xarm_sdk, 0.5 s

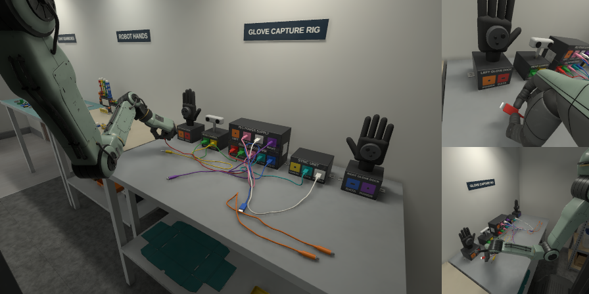R 615 266 54, 25 25 -93, 71 -70 0, 3, tips 21 39 130, 25 67 131, 8 55 74, -13 52 66. Base. Camera -70 -559 467, 74 53 -40, 59 -81 1
arm.set_servo_cartesian([615.5, 266.3, 53.6, 180.0, -21.0, 45.3])
arm.set_gripper_position(20)
arm.move_thumb(21.4, 39.3, 129.5)
arm.move_index(24.6, 67.5, 130.8)
arm.move_middle(8.4, 54.7, 73.8)
arm.move_ring(-13.5, 52.4, 65.7)
base.move(0.0, 0.0, 0.0)

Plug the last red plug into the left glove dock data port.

arm.set_servo_cartesian([621.7, 271.8, 35.0, 179.5, -21.3, 48.3])
arm.set_gripper_position(0)
arm.move_thumb(23.8, 52.5, 121.8)
arm.move_index(26.2, 58.1, 126.2)
arm.move_middle(7.9, 53.7, 75.2)
arm.move_ring(-13.5, 51.6, 67.4)
base.move(0.1, 0.0, 0.0)
